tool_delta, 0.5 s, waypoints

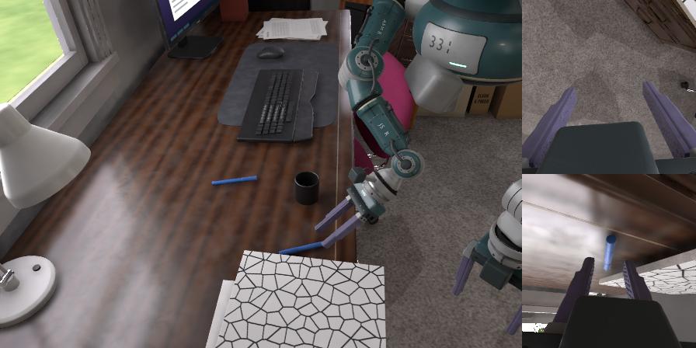R 89 681 597, -73 67 -17, 22 0 -98, 35. L 316 607 366, 0 100 0, -62 0 78, 80. Camera 1486, -5 64 77, 100 7 0

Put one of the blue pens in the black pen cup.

R509500520499500500493 L500500500
